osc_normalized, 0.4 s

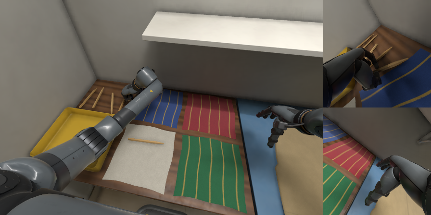R 462 -294 186, 0 0 -100, 100 -1 0, 96, tips 17 -13 122, 29 106 123, 6 107 125, -18 107 121. L 630 278 33, 1 -3 -100, -6 -100 3, 0, tips 17 -34 107, 25 -56 108, 6 -44 65, -13 -42 58. Base. Head 11 50. Camera 126 15 627, 62 13 -77, 20 -98 0

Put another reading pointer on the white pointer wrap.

[0.000, 0.000, 0.000, 0.000, 0.000, 0.000, -1.00, 0.000, 0.000, 0.000, 0.000, 0.000, 0.000, 0.000, 0.000, 0.000, 0.000, 0.000, 0.000, -0.204, -0.167, 0.050, 0.005, -0.018, -0.333, 1.00, 0.000, 0.000, 0.000, 0.000, 0.000, 0.000, 0.000, 0.000, 0.000, 0.000, 0.000, 0.000, 0.000, 0.000, 0.000, 0.000, 0.000]
